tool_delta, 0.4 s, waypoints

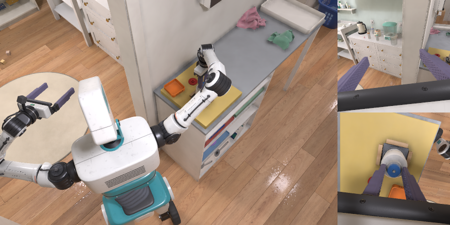R 150 1235 991, 0 100 0, -66 0 -75, 42. L -515 935 742, 31 29 91, 95 -9 -30, 128. Base. Camera 1413, -3 84 54, 100 4 0

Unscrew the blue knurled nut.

R500500500500500500460 L500500500
